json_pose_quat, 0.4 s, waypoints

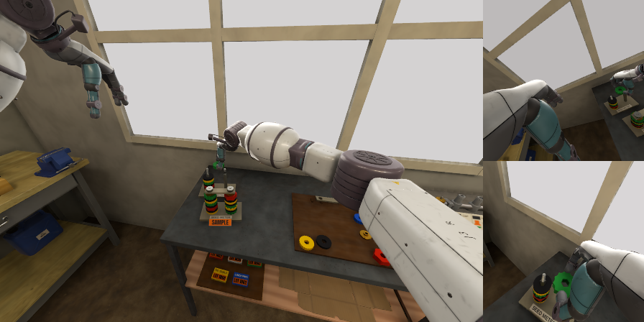R 906 203 187, -8 28 -96, 97 24 -1, 29, tips 24 25 135, 25 92 136, 9 55 80. L 669 462 530, 0 0 -100, -99 -17 0, 119, tips 22 14 152, 30 -130 154, 6 -130 154. Base. Camera 172 10 661, 85 9 -52, 10 -99 0
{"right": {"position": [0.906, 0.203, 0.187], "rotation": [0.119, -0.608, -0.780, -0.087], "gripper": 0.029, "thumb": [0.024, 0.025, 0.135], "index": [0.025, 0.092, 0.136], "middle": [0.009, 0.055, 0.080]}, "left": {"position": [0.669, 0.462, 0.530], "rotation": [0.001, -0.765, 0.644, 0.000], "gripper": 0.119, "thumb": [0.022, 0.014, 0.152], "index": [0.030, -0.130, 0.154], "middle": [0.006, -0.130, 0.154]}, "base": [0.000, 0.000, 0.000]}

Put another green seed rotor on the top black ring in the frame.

{"right": {"position": [0.917, 0.224, 0.179], "rotation": [0.114, -0.612, -0.777, -0.092], "gripper": 0.013, "thumb": [0.025, 0.035, 0.132], "index": [0.026, 0.081, 0.133], "middle": [0.009, 0.056, 0.080]}, "left": {"position": [0.669, 0.461, 0.530], "rotation": [-0.003, -0.765, 0.644, -0.002]}, "base": [0.000, 0.000, -0.001]}
